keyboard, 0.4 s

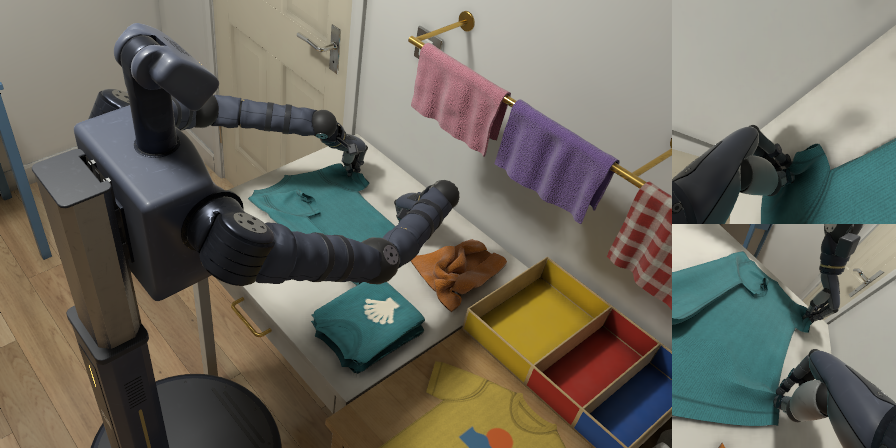R 251 1271 1326, 5 100 4, -54 -1 84, 0, tips 14 38 125, 17 52 126, 7 45 63, -10 43 56, -22 42 51. L 117 1264 1542, 0 100 0, -78 0 -63, 0, tips 14 -39 125, 22 -52 126, 2 -48 126, -13 -47 122, -28 -49 109. Base. Camera 2095, 4 69 72, 100 -6 0

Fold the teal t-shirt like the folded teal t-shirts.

R> a1 r2 s1 L> a1 r7 s2 i1 l1
